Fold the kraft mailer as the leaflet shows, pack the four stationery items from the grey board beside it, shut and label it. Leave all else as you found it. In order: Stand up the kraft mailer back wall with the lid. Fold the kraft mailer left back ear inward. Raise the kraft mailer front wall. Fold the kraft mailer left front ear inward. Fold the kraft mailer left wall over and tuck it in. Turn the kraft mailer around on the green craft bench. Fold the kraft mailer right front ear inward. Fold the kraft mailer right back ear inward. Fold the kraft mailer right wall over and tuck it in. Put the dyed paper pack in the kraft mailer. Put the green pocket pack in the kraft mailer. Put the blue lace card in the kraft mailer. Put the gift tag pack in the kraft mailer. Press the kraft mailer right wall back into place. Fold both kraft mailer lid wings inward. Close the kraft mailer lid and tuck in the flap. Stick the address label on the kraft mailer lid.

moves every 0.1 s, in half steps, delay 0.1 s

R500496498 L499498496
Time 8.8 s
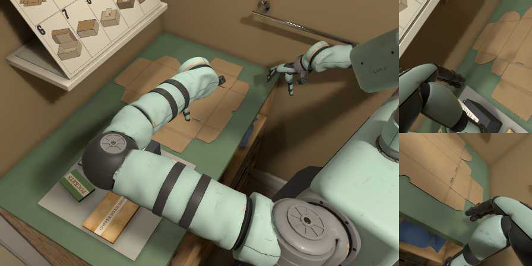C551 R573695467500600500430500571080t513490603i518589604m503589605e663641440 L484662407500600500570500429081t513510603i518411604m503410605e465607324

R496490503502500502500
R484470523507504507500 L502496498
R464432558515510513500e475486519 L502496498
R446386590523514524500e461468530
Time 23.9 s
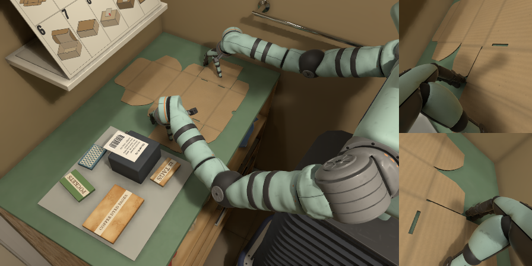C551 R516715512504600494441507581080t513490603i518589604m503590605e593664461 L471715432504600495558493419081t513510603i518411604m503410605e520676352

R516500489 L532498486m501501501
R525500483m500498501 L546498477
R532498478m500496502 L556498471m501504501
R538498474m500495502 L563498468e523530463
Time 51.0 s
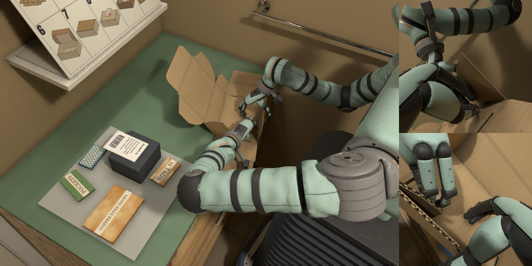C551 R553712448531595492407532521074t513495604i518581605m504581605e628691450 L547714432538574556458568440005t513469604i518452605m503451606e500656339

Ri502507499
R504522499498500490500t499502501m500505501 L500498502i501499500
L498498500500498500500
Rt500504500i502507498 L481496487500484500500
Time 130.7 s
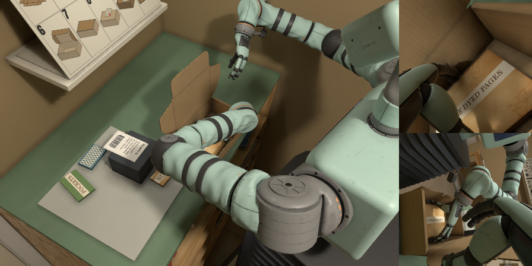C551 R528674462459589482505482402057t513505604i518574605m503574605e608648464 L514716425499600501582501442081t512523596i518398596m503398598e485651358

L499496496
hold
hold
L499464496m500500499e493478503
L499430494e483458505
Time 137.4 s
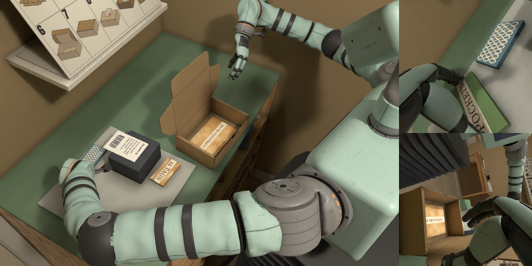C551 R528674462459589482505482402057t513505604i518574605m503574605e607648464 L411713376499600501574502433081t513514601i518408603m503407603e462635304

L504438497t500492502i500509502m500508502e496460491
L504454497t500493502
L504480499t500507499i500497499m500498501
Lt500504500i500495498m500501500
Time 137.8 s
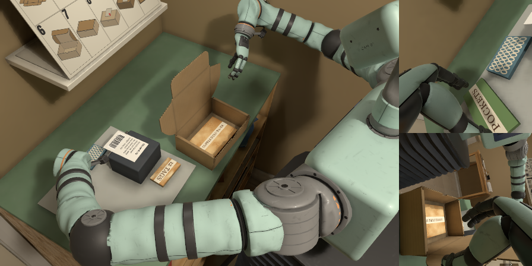C551 R528674462459589482505482402057t513505604i518574605m503574605e608648464 L411704376499600501574502433072t513504604i517423607m503415605e461628301

Lt500506499i500493498
Lt500498500i500497499m500505500
Lt500495501i500495498m500502500
L504496497t500493502
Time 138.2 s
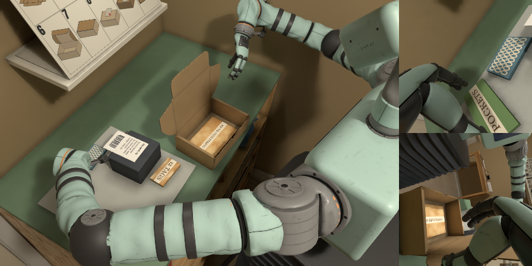C551 R528674462459589482505482402057t513505604i518574605m503574605e608648464 L411704376499600501574501432078t513508603i517420607m503416605e461628301

L504494497t500497501i500497498m500501500
hold
hold
hold
L502478498t500506499i501491497m500493500
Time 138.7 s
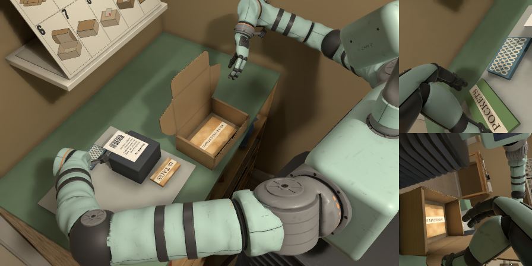C551 R528674462459589482505482402057t513505604i518574605m503574605e608648464 L411704376499600501574501432073t513504605i517420607m503417605e461628301

L502462498t500512496i501486495m500488497
L504470499t500515493i500482492m500485494
L504488499t500513493i500484491m500487493
Lt498508495i500490494
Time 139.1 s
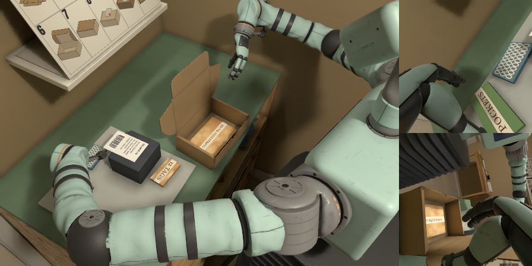C551 R528674462459589482505482402057t513505604i518574605m503574605e608648464 L411699376499600501574502432081t513515601i518410604m503406602e461625300

Lt500504497i500494495
L502504500
L497540505
L493574507
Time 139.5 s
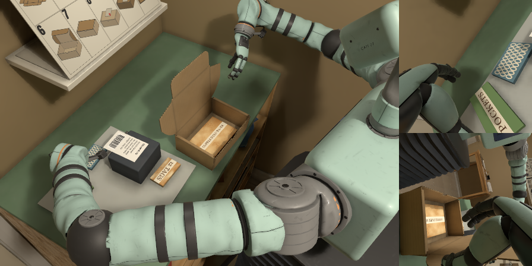C551 R528674462459589482505482402057t513505604i518574605m503574605e608648464 L411699376499600501574501432081t513523596i518399597m503398598e461625300

L497574505
L500554502
L502526500
hold
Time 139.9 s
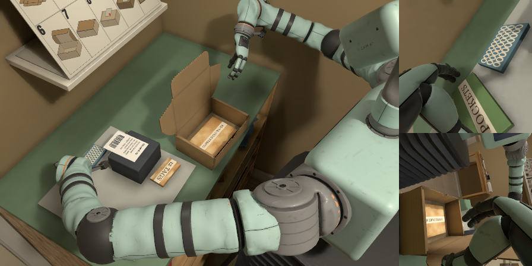C551 R528674462459589482504482402057t513505604i518574605m503574605e608648464 L410713377500600501574501432081t513523596i518398596m503398598e461635305

hold
hold
L504498499t500498502i500503502m500503502
Lt500492505i500509505m500509505
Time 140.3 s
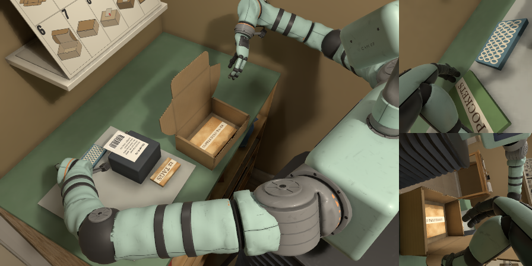C551 R528674462459589482504482402057t513505604i518574605m503574605e608648464 L410715377499600501574501432081t513523596i518398596m503398598e462635306

Lt500489507i500512507m500512507
Lt500490505i500511506m500512505
Lt500498501i500502501
Lt500495501i500506503m500505502
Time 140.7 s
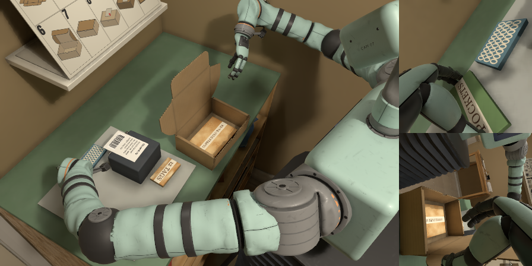C551 R528674462459589482505482402057t513505604i518574605m503574605e608648464 L410715377499600501574501432081t513517601i518406601m503406603e462635306

Lt500489503i500509504m500506502
Lt500485504i500512504m500508502
hold
hold
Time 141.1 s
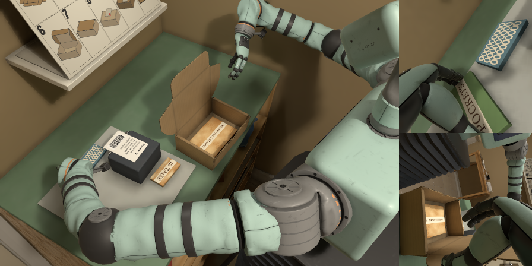C551 R528674462459589482505482402057t513505604i518574605m503574605e608648464 L410715377499600501574502432081t513516601i518407602m503407605e462635305

L502486498
L502472498
L504448499
L504434499
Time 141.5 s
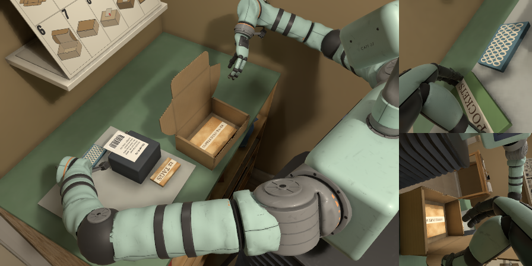C551 R528674462459589482505482402057t513505604i518574605m503574605e607648464 L410713377499600501574502432081t513515601i518407602m503407605e461634305

L504452499
hold
hold
Lt498486503m501507501
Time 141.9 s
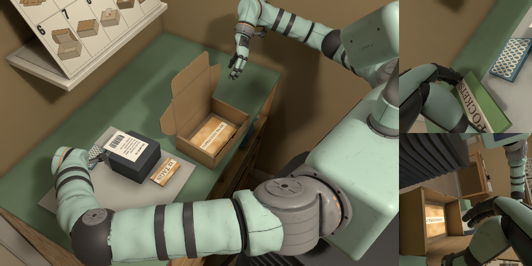C551 R528674462459589482505482402057t513505604i518574605m503574605e608648464 L410704377499600501574502432081t514515601i518407602m503407605e461629302

hold
hold
L538470487
L572444474
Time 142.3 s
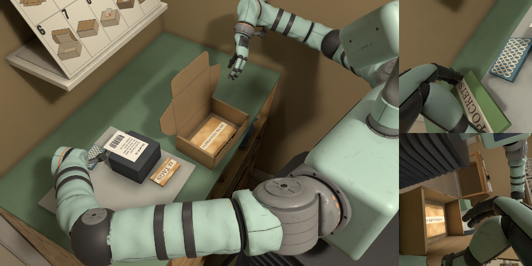C551 R528674462459589482505482402057t513505604i518574605m503574605e608648464 L410704377499600501574501432081t513514601i518406602m504407604e461629302

L588440469
L592450468e514460446
L596468467500498498500e516464454
L600484467500496498500
